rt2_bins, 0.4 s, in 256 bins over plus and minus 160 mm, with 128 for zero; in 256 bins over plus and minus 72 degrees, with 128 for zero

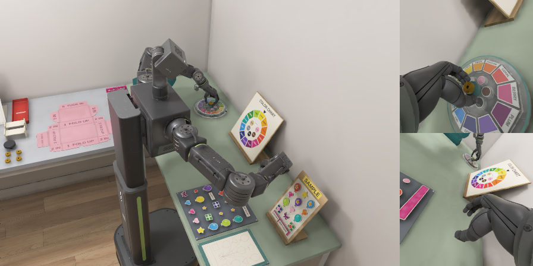R 418 -323 118, 0 0 -100, 35 94 0, 45, tips 12 11 105, 20 68 105, 5 68 105, -8 34 55, -18 33 50. L 524 375 44, -1 2 -100, -84 54 2, 35, tips 14 -15 104, 20 -63 105, 5 -63 105, -8 -35 50, -18 -33 46. Base. Camera -395 -1153 1265, 38 67 -64, 89 -45 5

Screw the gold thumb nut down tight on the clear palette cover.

0 128 128 128 128 128 128 114 128 128 128 128 128 128 128 128 128 128 128 128 128 128 128 128 128 128 127 128 190 145 128 128 128 128 128 128 128 128 128 128 128 129 128 128 129 128 128 128
